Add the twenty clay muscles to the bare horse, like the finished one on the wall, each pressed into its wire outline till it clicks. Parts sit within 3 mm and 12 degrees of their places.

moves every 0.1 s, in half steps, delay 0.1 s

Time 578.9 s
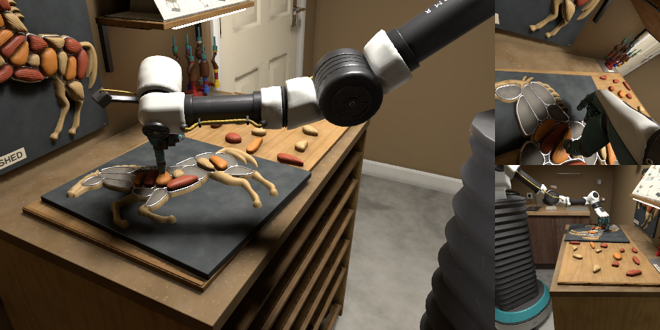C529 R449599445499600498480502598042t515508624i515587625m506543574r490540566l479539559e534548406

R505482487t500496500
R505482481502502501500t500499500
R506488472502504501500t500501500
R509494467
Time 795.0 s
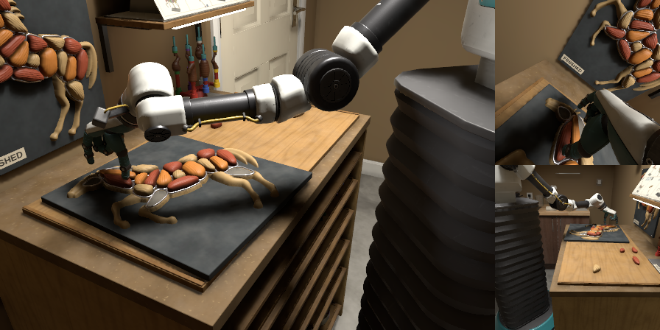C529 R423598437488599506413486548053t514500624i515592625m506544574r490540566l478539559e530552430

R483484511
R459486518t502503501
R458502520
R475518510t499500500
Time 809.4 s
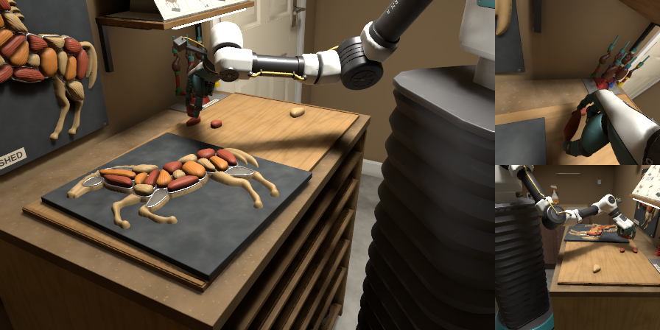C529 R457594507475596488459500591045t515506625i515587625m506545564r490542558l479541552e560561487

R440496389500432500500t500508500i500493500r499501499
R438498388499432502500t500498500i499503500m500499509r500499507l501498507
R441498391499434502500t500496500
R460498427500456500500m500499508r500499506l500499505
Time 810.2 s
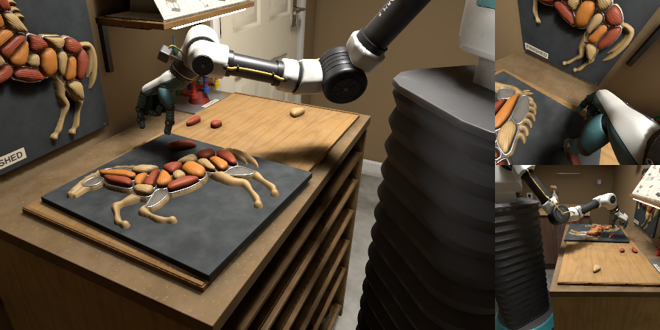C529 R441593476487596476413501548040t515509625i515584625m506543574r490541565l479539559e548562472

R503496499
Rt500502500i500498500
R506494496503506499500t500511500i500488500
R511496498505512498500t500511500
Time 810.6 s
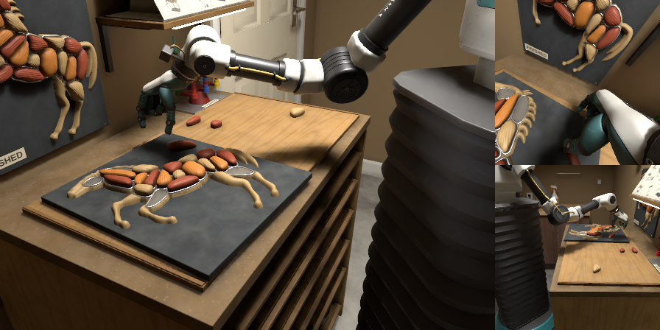C529 R441593477487596475412500548039t515509625i515584625m506543574r490541566l479539560e548562472

R519496496508522495500t500510500i500495500
R525496497511530494500t500502500i500497500
R529496496513540490500t500502500
R536500497513548488500t500504499i501492499r500500499
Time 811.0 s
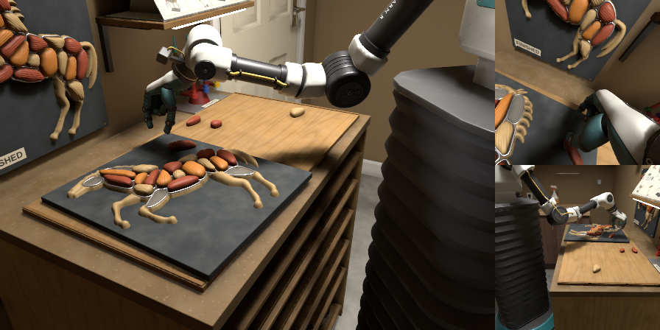C529 R444593477487597482419500559023t515520625i515574626m506543574r490541566l479539560e549564468

R537502497515554484500t500501500i500498500r499500500
R539506498515556482500
R535506498513550484500t500499500
R530508499508542484500i500501500
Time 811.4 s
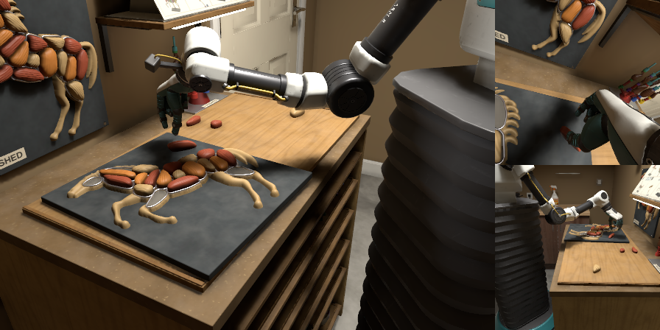C529 R450594477491599494443500582020t515522624i515571625m506543574r490540566l479539560e547566457

R522506500505530487500
R515508499504520491500
Rr501500500
R505500498501504498500
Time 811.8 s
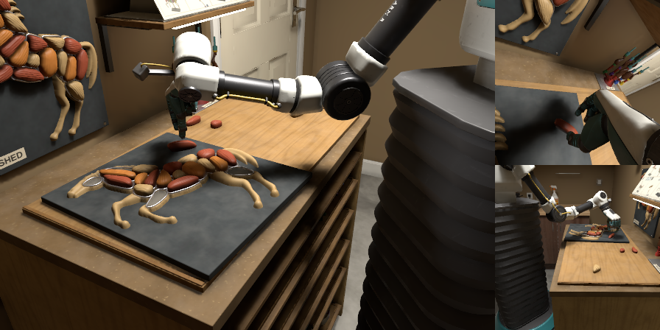C529 R455596477499600500463500593021t515522624i515571625m506543574r490540566l479539560e544564452

hold
hold
R501490498500498500500t500502500i500497500
R501484498500494500500t500512500i500488500
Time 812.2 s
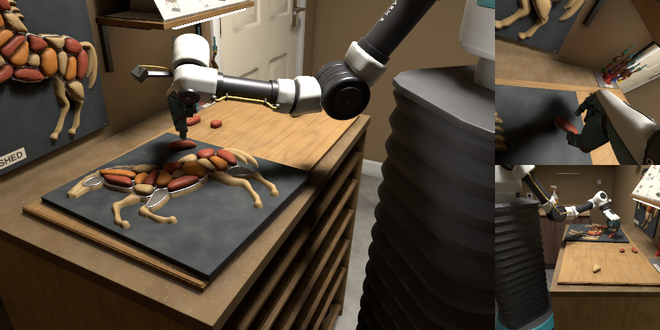C529 R455596477500600500464500593021t515522624i515571625m506543574r491541566l479539560e544564452

R502482501502484501500
R503490503502474501500t500511500
R503494503500468500500t500503500i501495500
R501494503500466500500t500503500
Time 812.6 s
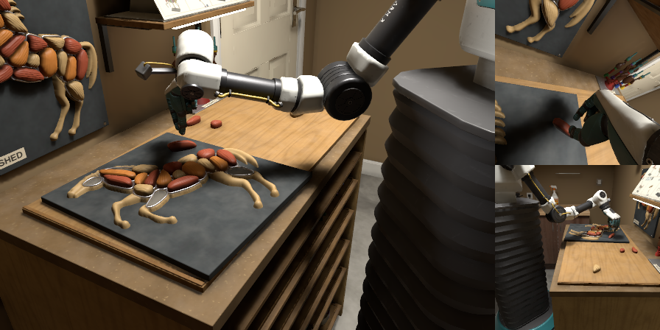C529 R455594478500600501454500589003t515534624i516560626m506543574r491541566l479539560e545565453

R501494503500464500500t500504499i501494499
R501494503500462500500t501516495i502484494m500500498r499500498l500500498
R501494503499460502500t500504499i500495499m500501500r499500500l500500499
R500494504499458502500t499497501i499505501m500500501l500500501
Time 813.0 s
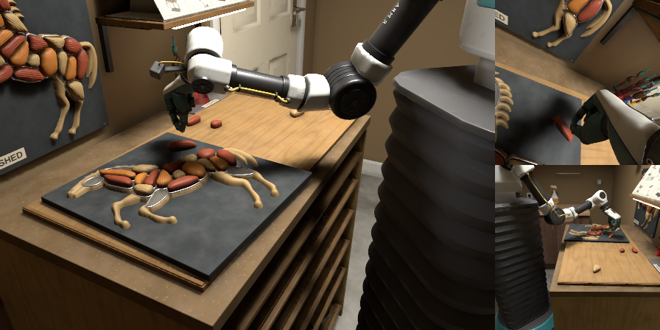C529 R455594479501600500434500575000t515541623i517551624m506543573r490540565l479539559e549566458

R501498503500456500500r500500501l500500501
R500498504500454500500t500498501
R500500504500454500500
R500500504499454502500
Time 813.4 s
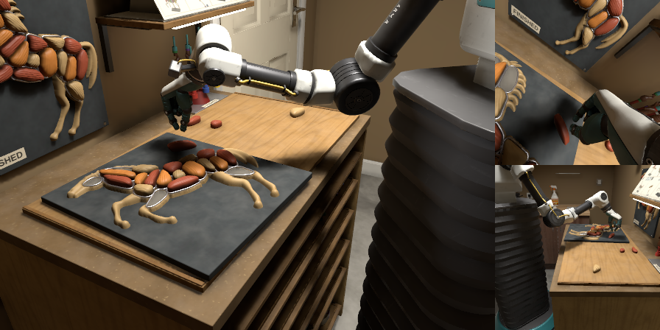C529 R455594480500600500415500553000t515537624i516557625m506543575r490540566l478539559e553567465

R501502503500454500500
R501502503500454500500
R500504504500454500500
R500504504499454502500
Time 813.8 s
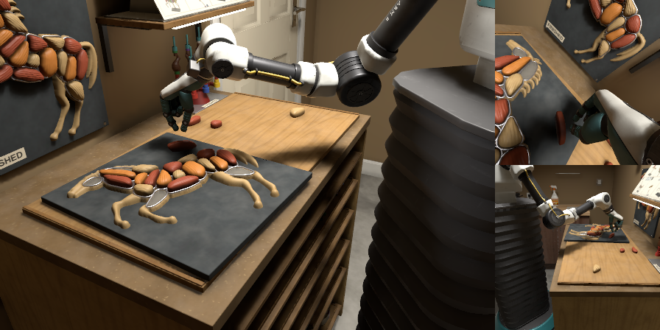C529 R455595481500600501403500525000t515537624i516557625m506543575r490540566l478539559e556565474

R500504504499456502500
R500504504500456500500
R500504504500458500500
R499502502500458500500
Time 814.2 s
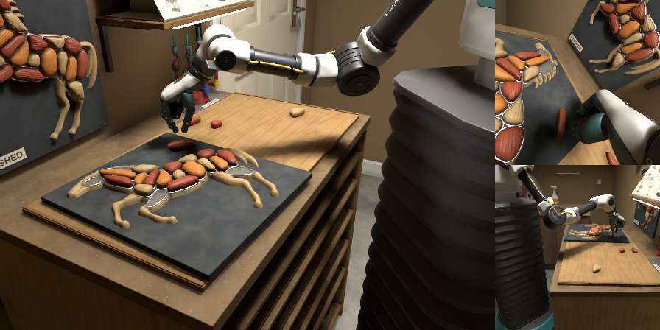C529 R454597482500600501400500495000t515537624i516557625m506543575r490540566l478539559e558562482

R499500502500462500500
R499498502500466500500
R501498503500474500500
R502498501499484502500
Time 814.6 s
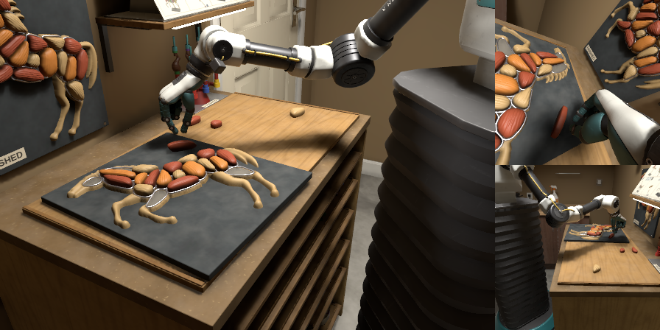C529 R454598482500600501404500471000t515537624i516557625m506543575r490540566l478539559e556558487

R503498499499492502500
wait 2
R501496498
hold
R501502498
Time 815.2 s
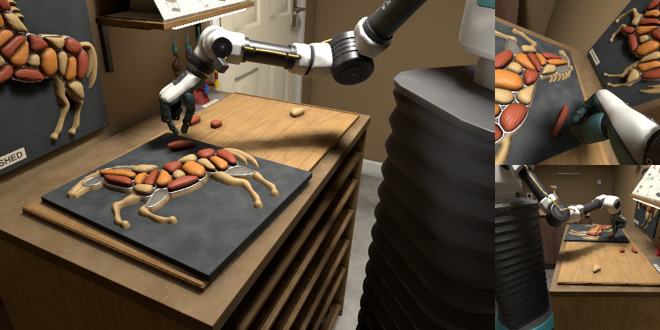C529 R454598483499600500406499466000t515537624i516557625m506543575r490540566l478539559e556557489

R501512498499500497500
R501520498
R501526498
R503524499
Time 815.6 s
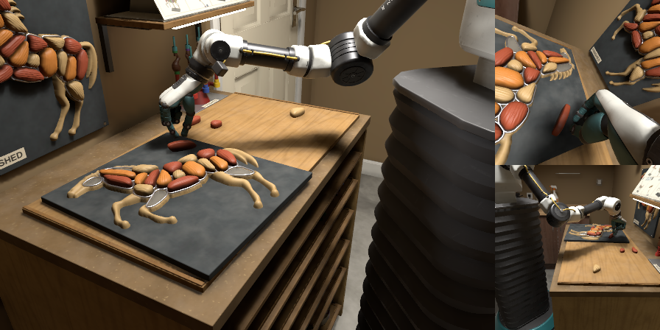C529 R454601483501600499406500466000t515537624i516557625m506543575r490540566l478539559e555558488

R503518499
R504506495
R504498489
R507490481
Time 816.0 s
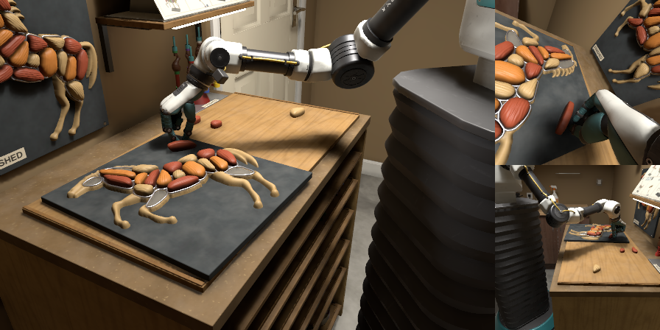C529 R454604482500600500406500466000t515537624i516557625m506543575r490540566l478539559e556559486

R508488479
R509488478
R509488478
R508490479
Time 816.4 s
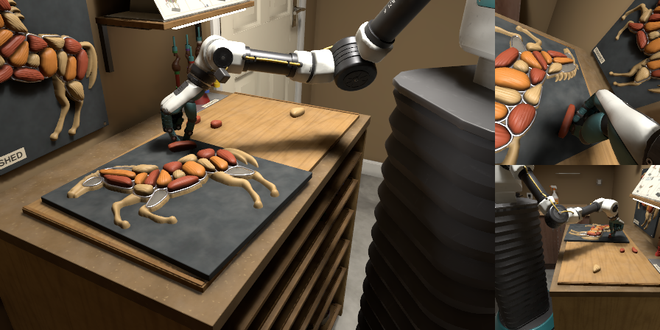C529 R455603479500600500406500466000t515537624i516557625m506543575r490540566l478539559e557560486

R507490481
R505486487
R501476498
R499468508
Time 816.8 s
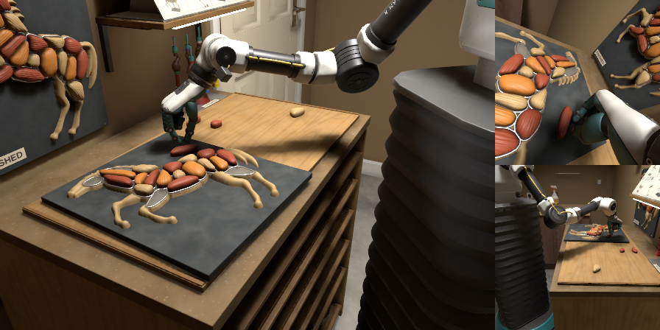C529 R456601476500600500406500466000t515537624i516557625m506543575r490540566l478539559e558561485

R497462514
R495462513
R496472509
R499482504
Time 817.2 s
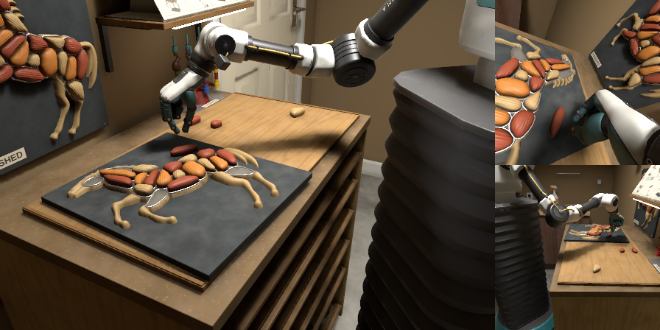C529 R455595479500600500406500466000t515537624i516557625m506543575r490540566l478539559e557558488

hold
hold
R503496499
hold
Rt500493500i499507500
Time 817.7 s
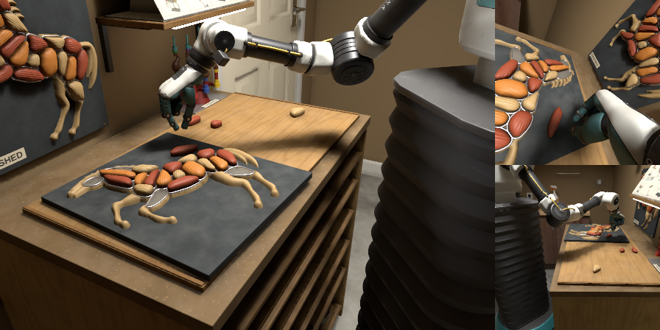C529 R455593479500600500406500466000t515537624i516557625m506543575r490540566l478539559e556557489

R501498496500506500500t500484500i499516500
R501498496502514501500
R502496494500520500500
R502496494500522500500
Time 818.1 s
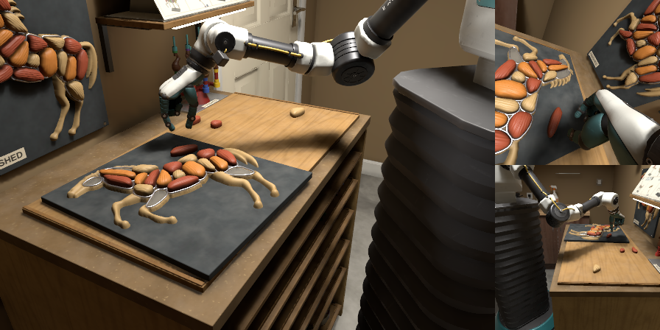C529 R455594479500600500405500470017t515525624i515570625m506543575r490540566l478539559e556558488

R502494494500524500500
R502496494502524501500
R503496493500526500500
R503496493500528500500
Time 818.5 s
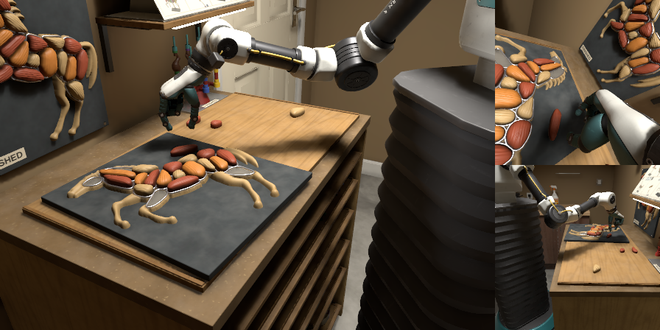C529 R455593478500600500401500485022t515521624i515573625m506543575r490540566l478539559e557560485

R503496493500530500500
R502496494502530501500
R503498493500530500500
R501500492500532500500
